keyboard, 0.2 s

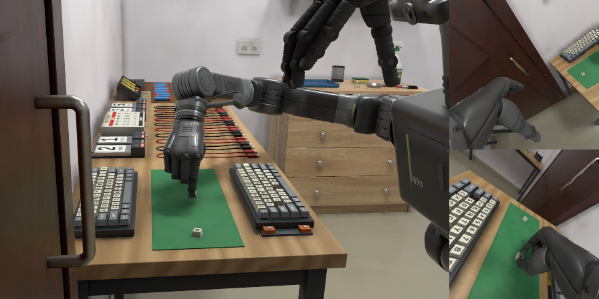R -52 354 896, -1 100 0, -6 0 -100, 2, tips 15 34 124, 16 58 126, 6 44 67, -9 41 60, -22 41 54. L 133 66 523, 0 100 0, 99 0 16, 96, tips 15 12 123, 21 -106 124, 4 -106 125, -13 -107 122, -28 -104 102. Base. Camera 387, 1 29 96, 100 -4 0

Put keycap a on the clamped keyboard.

R> d28 r6 s11 e15 x2
